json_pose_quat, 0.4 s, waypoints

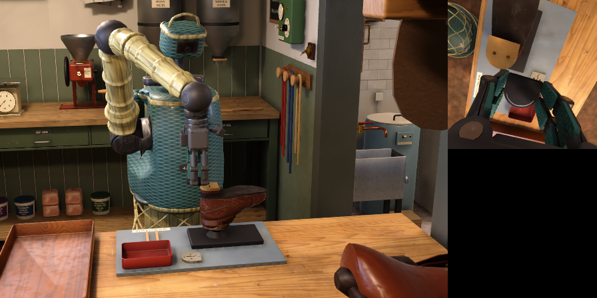R 802 -61 1097, 1 0 -100, 100 -4 1, 56. Camera 2426 -344 1629, -94 21 -26, 22 98 0
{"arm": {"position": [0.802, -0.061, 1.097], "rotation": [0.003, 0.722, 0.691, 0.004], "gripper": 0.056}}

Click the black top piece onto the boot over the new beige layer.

{"arm": {"position": [0.752, -0.041, 1.096], "rotation": [0.001, 0.722, 0.692, 0.002], "gripper": 0.045}}
